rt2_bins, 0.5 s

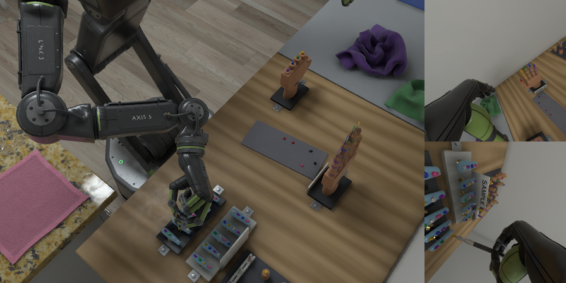R 525 -390 925, -4 -91 -41, 99 1 -11, 1, tips 17 39 107, 18 56 110, 4 55 115, -10 43 56, -22 42 51. L 522 95 1201, 0 0 -100, -100 0 0, 96, tips 15 12 123, 21 -106 124, 4 -106 125, -13 -107 122, -28 -104 102. Base. Camera 834 -586 1757, -38 40 -84, 77 64 -4

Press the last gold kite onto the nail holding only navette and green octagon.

0 124 110 116 127 128 102 254 128 128 128 128 128 128 128 128 128 128 128 128 128 128 128 128 128 128 128 128 128 0 128 128 128 128 128 128 128 128 128 128 128 128 128 128 128 128 128 128
